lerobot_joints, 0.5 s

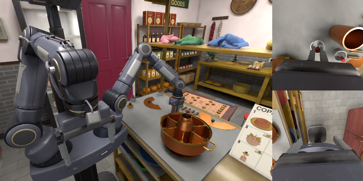R joints 91 -42 99 92 22 84 6, 375 -38 1172, 0 0 -100, 0 -100 0, 110. L joints 105 25 45 97 -34 50 130, 184 615 931, 0 0 -100, 4 100 0, 15. Torso joints 562. Base. Camera 664 -105 1458, -73 56 -40, 61 79 -1
{"right_j1.pos": 91.3, "right_j2.pos": -41.9, "right_j3.pos": 99.1, "right_j4.pos": 92.1, "right_j5.pos": 21.6, "right_j6.pos": 84.2, "right_j7.pos": 6.4, "right_grip.pos": 100, "left_j1.pos": 105.5, "left_j2.pos": 24.8, "left_j3.pos": 44.8, "left_j4.pos": 97.0, "left_j5.pos": -33.5, "left_j6.pos": 50.1, "left_j7.pos": 130.2, "left_grip.pos": 13, "t1.pos": 562.5, "forward.pos": 0.0, "left.pos": 0.0, "turn_left.pos": 0.0}

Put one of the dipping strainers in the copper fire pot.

{"right_j1.pos": 91.4, "right_j2.pos": -41.9, "right_j3.pos": 99.1, "right_j4.pos": 92.0, "right_j5.pos": 21.6, "right_j6.pos": 84.2, "right_j7.pos": 6.4, "right_grip.pos": 100, "left_j1.pos": 111.3, "left_j2.pos": 11.2, "left_j3.pos": 51.9, "left_j4.pos": 94.1, "left_j5.pos": -20.8, "left_j6.pos": 62.2, "left_j7.pos": 123.7, "left_grip.pos": 6, "t1.pos": 562.5, "forward.pos": 0.0, "left.pos": 0.0, "turn_left.pos": 0.0}
